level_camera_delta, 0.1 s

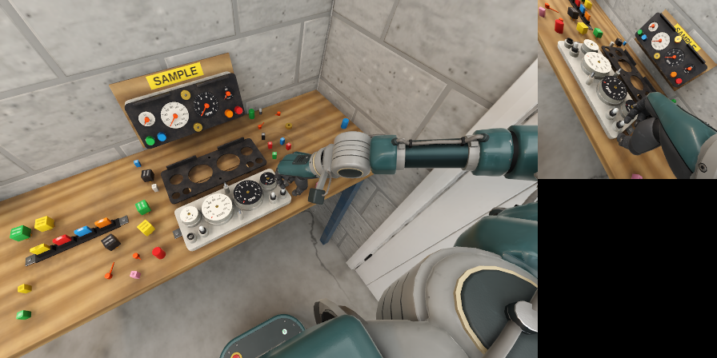R 52 532 340, -3 100 2, -85 -4 53, 11, tips 15 28 124, 15 64 125, 7 43 74, -9 40 65, -22 39 59. Base. Camera 600, 0 82 57, 100 0 0

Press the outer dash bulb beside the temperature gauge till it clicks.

R507515497497501497501t500499500i500501501m500500500r500500500l500500499 B500500500
